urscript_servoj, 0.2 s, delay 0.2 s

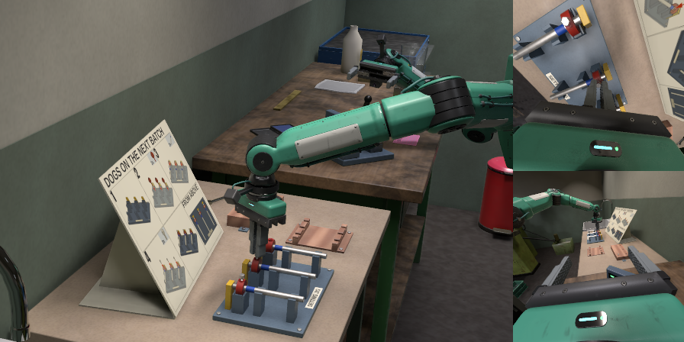R joints 48 23 -32 93 -62 71 -58, 591 -9 296, -19 98 -7, 98 19 7, 110. L joints -18 102 -12 63 -64 69 42, 408 837 99, 1 -1 -100, 96 -29 1, 8. Torso joints 655. Base. Camera -425 2154 812, 51 -79 -33, -83 -56 6
servoj([0.8418, 0.3974, -0.5554, 1.6226, -1.0768, 1.2325, -1.0202]) # right
rq_move(0) # right
servoj([-0.3142, 1.7772, -0.2094, 1.1029, -1.1207, 1.2046, 0.7296]) # left
rq_move(235) # left
set_torso([0.655])
set_base([0.000, 0.000, 0.0000])

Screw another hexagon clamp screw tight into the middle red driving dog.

servoj([0.8421, 0.3970, -0.5555, 1.6214, -1.0769, 1.2328, -1.0207]) # right
servoj([-0.2567, 1.7225, -0.1710, 1.1020, -1.2245, 1.2529, -0.1279]) # left
rq_move(242) # left
set_base([0.000, 0.000, -0.0002])
